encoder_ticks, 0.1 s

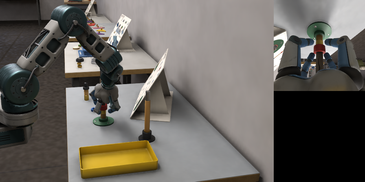R joints 62 -72 37 109 -35 22 -104, 501 104 81, 2 54 -84, -67 63 39, 54, tips 0 -37 157, 36 0 157, 0 36 157, -36 0 157. Torso joints 548. Base. Camera 107 -1155 642, 38 86 -35, 91 -40 1
2753,1224,2471,3283,1653,2296,864,54,0,-37,157,36,0,157,0,36,157,-36,0,157,548,0,0,2048

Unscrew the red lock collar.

2797,1074,2376,3437,1818,2077,1148,55,0,-37,157,38,0,158,0,37,157,-37,0,157,546,0,0,2048
